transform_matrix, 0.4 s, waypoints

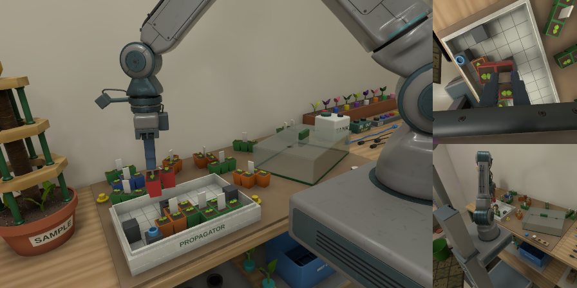R 436 385 966, 2 6 -100, 95 -32 0, 17. Camera -148 527 1206, 83 -45 -34, -50 -86 -7
matrix: 0.315 0.949 0.022 0.436 0.947 -0.315 0.064 0.385 0.067 0.001 -0.998 0.966; gripper: 0.017

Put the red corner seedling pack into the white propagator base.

matrix: 0.026 1.000 0.009 0.376 0.996 -0.027 0.089 0.457 0.090 0.007 -0.996 0.936; gripper: 0.015
